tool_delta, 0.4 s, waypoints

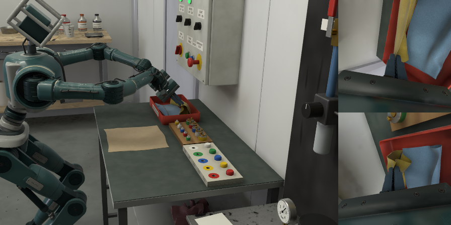R 63 594 1773, 67 72 17, -69 69 -19, 2. L 18 592 1952, 68 72 18, -69 70 -19, 2. Base. Camera 679, 0 34 94, 100 -1 0

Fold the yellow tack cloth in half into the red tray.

R500538497482500500501 L500538497482500500501 B500500500
